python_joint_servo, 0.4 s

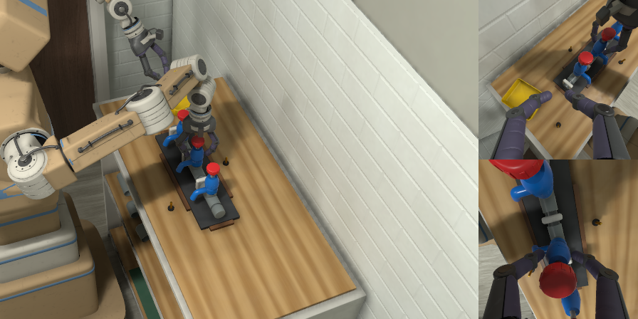R joints 111 -2 -118 54 -78 31 160, 497 -137 121, 0 0 -100, 96 -27 0, 43, tips 0 -30 146, 0 30 147. L joints 135 26 -123 111 -37 6 -135, 476 98 226, 40 -41 -82, -71 -71 0, 20, tips 0 19 146, 0 -18 146. Torso joints 391. Base. Camera -37 -1295 1512, 34 58 -74, 91 -41 10
right.servo_j([1.942, -0.031, -2.057, 0.935, -1.358, 0.540, 2.792])
right.gripper.move(0.043)
right.move_thumb(0.000, -0.030, 0.146)
right.move_index(0.000, 0.030, 0.147)
left.servo_j([2.354, 0.459, -2.144, 1.943, -0.647, 0.111, -2.357])
left.gripper.move(0.020)
left.move_thumb(0.000, 0.019, 0.146)
left.move_index(0.000, -0.018, 0.146)
torso.move(0.391)
base.move(0.000, 0.000, 0.000)

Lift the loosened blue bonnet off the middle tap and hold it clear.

right.servo_j([1.942, -0.034, -2.063, 0.929, -1.357, 0.546, 2.778])
right.gripper.move(0.021)
right.move_thumb(0.000, -0.026, 0.146)
right.move_index(0.000, 0.025, 0.147)
left.move_thumb(0.000, 0.018, 0.145)
